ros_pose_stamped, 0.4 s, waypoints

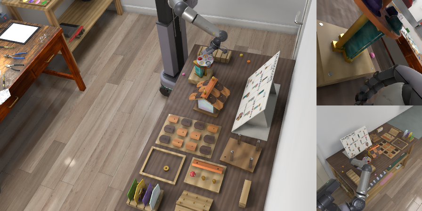R 445 -394 51, 0 0 -100, -72 -69 0, 14, tips 13 25 104, 20 52 105, 5 51 106, -9 35 50. Base. Camera 1224 -1727 1527, -45 46 -77, 81 57 -13
pose: {position: {x: 0.4453, y: -0.3942, z: 0.0509}, orientation: {x: -0.920, y: 0.393, z: 0.000, w: 0.002}}
gripper: {position: 0.0141}
thumb: {thumb_x: 0.0128, thumb_y: 0.0251, thumb_z: 0.1043}
index: {index_x: 0.0197, index_y: 0.0521, index_z: 0.1051}
middle: {middle_x: 0.0049, middle_y: 0.0515, middle_z: 0.1056}
ring: {ring_x: -0.0085, ring_y: 0.0349, ring_z: 0.0499}
base: {forward: 0.0000, left: 0.0000, turn_left: 0.000}

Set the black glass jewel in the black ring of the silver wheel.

pose: {position: {x: 0.4480, y: -0.4000, z: 0.1654}, orientation: {x: -0.971, y: 0.241, z: 0.002, w: -0.001}}
gripper: {position: 0.0005}
thumb: {thumb_x: 0.0129, thumb_y: 0.0317, thumb_z: 0.1027}
index: {index_x: 0.0194, index_y: 0.0486, index_z: 0.1042}
middle: {middle_x: 0.0049, middle_y: 0.0470, middle_z: 0.1039}
ring: {ring_x: -0.0085, ring_y: 0.0349, ring_z: 0.0498}
base: {forward: -0.0001, left: -0.0002, turn_left: 0.000}
